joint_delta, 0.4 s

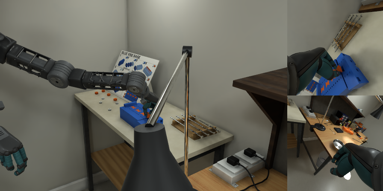R joints 48 38 -64 122 25 -92 71, 486 -88 126, 1 3 -100, 100 -5 0, 18, tips 15 30 124, 23 63 126, 6 63 126, -10 41 66. L joints 57 22 -23 39 -9 -85 42, 670 516 88, -34 22 -92, -60 -80 3, 0, tips 16 -36 124, 16 -55 125, 7 -45 63, -10 -43 56. Torso joints 428. Base. Camera 1091 -542 595, -36 87 -34, 92 39 0

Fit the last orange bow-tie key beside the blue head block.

R500499500500499499501499t500500500i500500500m500500500r500500499 L445510506606503441508501t503479492i504521491m500500501r500500500 B514521500
